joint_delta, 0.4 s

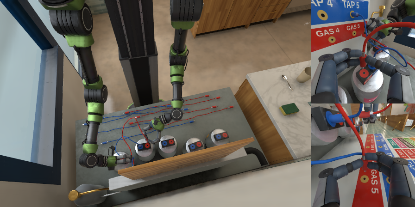R joints 13 14 64 42 -86 -105, 538 -109 258, 7 99 -13, -1 13 99, 5, tips 0 -8 126, 12 12 131, -12 16 131. L joints -10 -16 88 85 -68 -11, 450 -19 266, 75 -63 -18, -65 -76 -8, 6, tips 0 12 126, 12 -10 130, -12 -12 130. Torso joints 821. Base. Camera 717 23 1250, -46 4 -89, 14 99 -3

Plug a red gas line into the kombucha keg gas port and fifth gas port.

R489530443508526483495t500510495i500488493m500488494 L480518448543521451494t500486491i500512493m500514493 B500500500
